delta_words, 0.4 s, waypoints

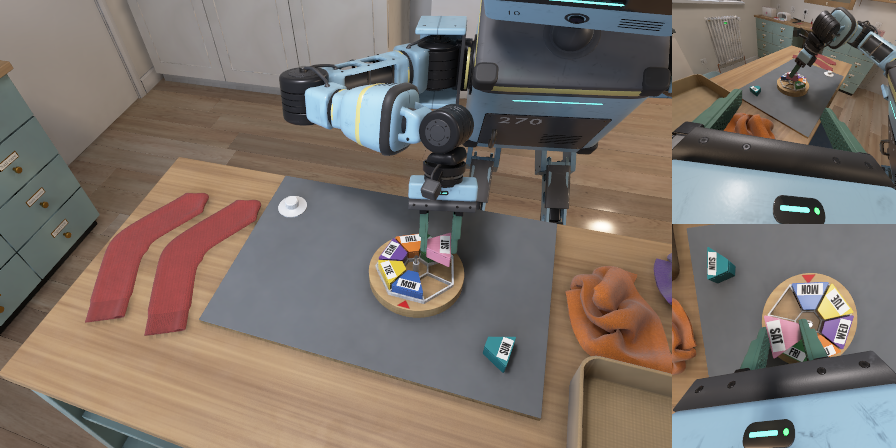R 119 683 557, -6 91 -40, -99 1 17, 41. L 530 528 593, -95 24 -20, -18 12 98, 110. Base. Camera 1600, -7 74 67, 100 9 0

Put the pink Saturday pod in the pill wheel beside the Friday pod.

R right 5 down 6 near 2 ccw 1 close 5 L right 0 B499500500
